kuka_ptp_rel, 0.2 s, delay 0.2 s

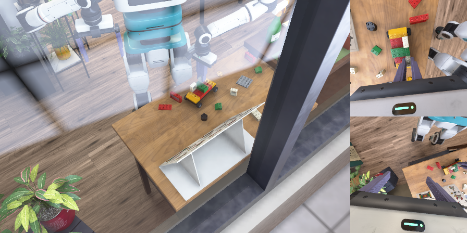R joints 98 51 -66 113 -72 115 -112, 377 -228 372, 0 0 -100, 0 100 0, 128. L joints 84 50 -109 130 -109 74 32, 316 184 85, 0 0 -100, -78 -63 0, 15. Torso joints 397. Base. Camera 1348 -74 1215, -59 6 -81, 17 98 -5

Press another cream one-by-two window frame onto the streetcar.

R: PTP_REL {A1 -0.02, A2 -0.08, A3 -0.04, A4 -0.13, A5 -0.06, A6 0.01, A7 -0.06}
L: PTP_REL {A1 -0.56, A2 -0.05, A3 -0.28, A4 -0.67, A5 -0.55, A6 -0.50, A7 -0.38}
L: GRIP(7.9)
